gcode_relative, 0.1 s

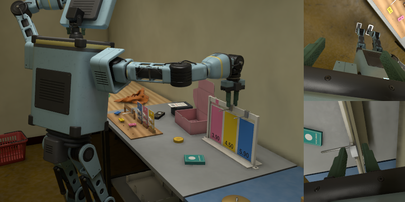R 327 -725 256, -1 -2 -100, 85 -53 0, 30. L 270 247 557, 0 0 -100, 0 -100 0, 110. Base. Camera -1227 -1265 747, 80 52 -28, 54 -84 0

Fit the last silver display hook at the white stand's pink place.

T1 G91 G1 X1.5 Y12.3 Z8.2
